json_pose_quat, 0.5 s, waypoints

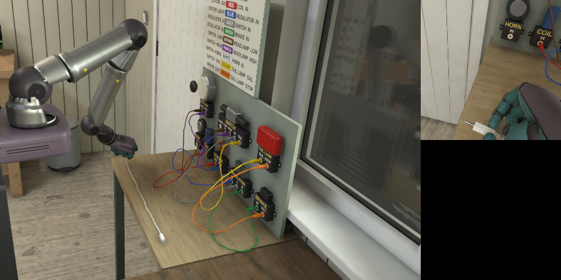R 404 188 31, 16 41 -90, 97 -26 5, 0, tips 18 35 106, 19 56 108, 7 44 67, -10 41 60, -21 40 54. Base. Camera -85 -1220 742, 49 78 -39, 86 -50 7
{"arm": {"position": [0.404, 0.188, 0.031], "rotation": [0.117, -0.768, -0.599, -0.194], "gripper": 0.000, "thumb": [0.018, 0.035, 0.106], "index": [0.019, 0.056, 0.108], "middle": [0.007, 0.044, 0.067], "ring": [-0.010, 0.041, 0.060], "little": [-0.021, 0.040, 0.054]}, "base": [0.000, 0.000, 0.000]}

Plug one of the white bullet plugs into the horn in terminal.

{"arm": {"position": [0.430, 0.182, 0.036], "rotation": [0.103, -0.818, -0.530, -0.199], "thumb": [0.018, 0.040, 0.104], "index": [0.020, 0.051, 0.106], "middle": [0.007, 0.045, 0.065], "ring": [-0.010, 0.042, 0.058], "little": [-0.021, 0.041, 0.053]}, "base": [0.000, 0.000, 0.001]}
